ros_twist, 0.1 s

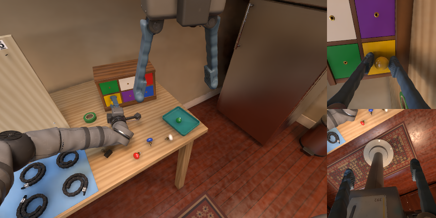R 327 -94 1255, 0 0 -100, 5 -100 0, 124. L 764 100 870, 98 15 -12, -15 22 -96, 34. Camera 100 -18 1430, 70 -16 -70, -22 -98 0

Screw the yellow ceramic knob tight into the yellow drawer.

right_twist: {linear: {x: 0.000, y: -0.001, z: 0.000}, angular: {x: 0.00, y: 0.00, z: 0.00}}
right_gripper: {position: 0.124}
left_twist: {linear: {x: 0.000, y: -0.001, z: 0.000}, angular: {x: -0.17, y: -0.04, z: 0.00}}
left_gripper: {position: 0.034}
